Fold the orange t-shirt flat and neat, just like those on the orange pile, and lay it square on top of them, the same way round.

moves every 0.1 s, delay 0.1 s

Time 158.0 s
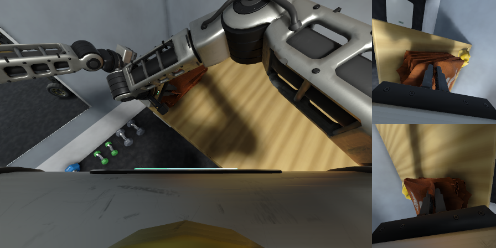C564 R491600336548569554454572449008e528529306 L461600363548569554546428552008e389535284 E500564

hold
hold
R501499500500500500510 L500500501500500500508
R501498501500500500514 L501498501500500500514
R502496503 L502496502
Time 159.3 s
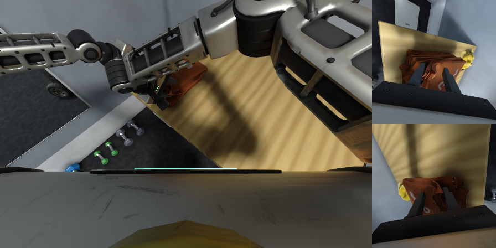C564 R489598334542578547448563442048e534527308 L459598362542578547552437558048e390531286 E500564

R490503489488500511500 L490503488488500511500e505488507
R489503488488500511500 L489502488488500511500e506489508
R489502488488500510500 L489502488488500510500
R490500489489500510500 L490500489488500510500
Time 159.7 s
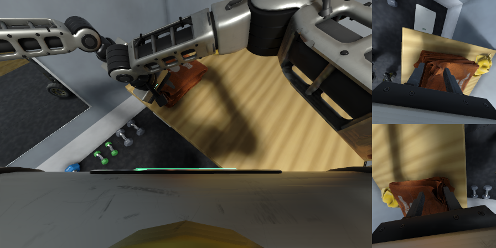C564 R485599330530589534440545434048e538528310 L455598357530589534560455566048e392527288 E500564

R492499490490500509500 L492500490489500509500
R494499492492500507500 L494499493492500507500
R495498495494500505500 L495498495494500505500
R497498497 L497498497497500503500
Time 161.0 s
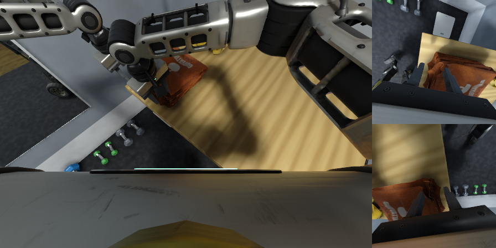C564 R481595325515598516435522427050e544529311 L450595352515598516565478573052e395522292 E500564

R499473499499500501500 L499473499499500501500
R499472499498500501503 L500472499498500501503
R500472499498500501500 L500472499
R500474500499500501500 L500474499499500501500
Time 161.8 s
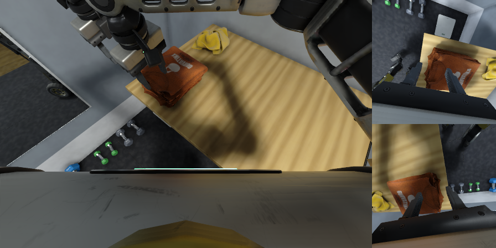C564 R480574324512598513435517426059e546519311 L450574351512598513566482573058e395515291 E500564

L500500500
hold
hold
hold
R500497497500500500508 L496497499500500500506
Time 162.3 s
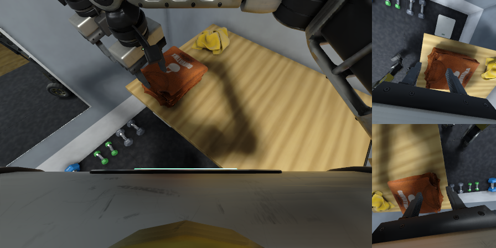C564 R480573324511599513434517426059e546519311 L450573351512598513566482573061e395514291 E500564

R501493493500500500520 L492494497500500500517
R503490489 L489490496e494493492
R504488487500500500513 L487488495500500500514
R504486486e502488499 L485486495
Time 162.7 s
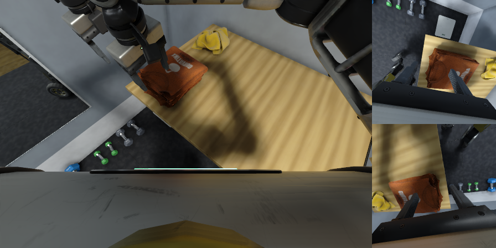C564 R481571321511599513434517426079e547517311 L447571350512598513566482573078e393513289 E500564

R503485486500500500512e503489499 L484485495499500500511
R504486486e502491499 L484486495
R504487486500500500506 L486487495500500500507
R503489488 L488489496
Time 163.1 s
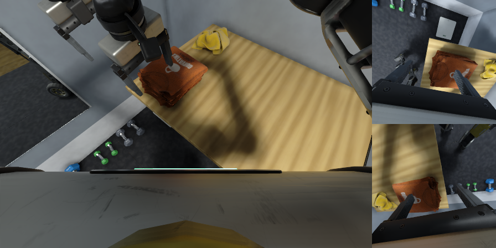C564 R483564314511599513434517427110e549512311 L439564348512598513566482573110e389511283 E500564

R502492491 L491491497
R501496496 L495496499
hold
hold
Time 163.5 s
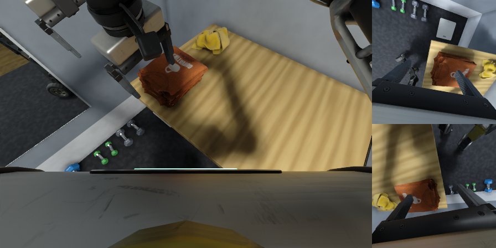C564 R483561311511599513434517427110e549511311 L436561347512598513566482573110e387511281 E500564

R500500500 L500500500
hold
hold
hold
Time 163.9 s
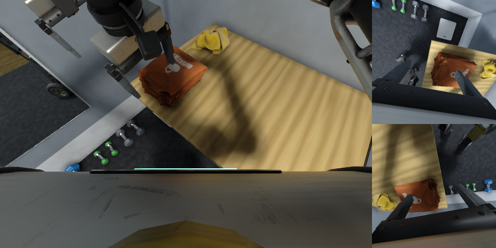C564 R483561311511599513434517427110e549511311 L436561347512598513566482573110e387511281 E500564

hold
hold
hold
hold
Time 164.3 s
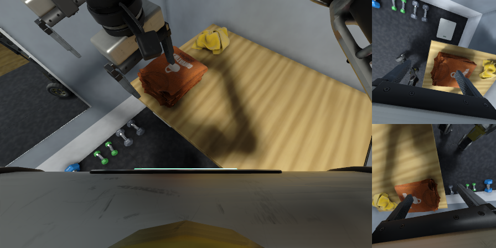C564 R483561311511599513434517427110e549511311 L436561347512598513566482573110e387511281 E500564

done
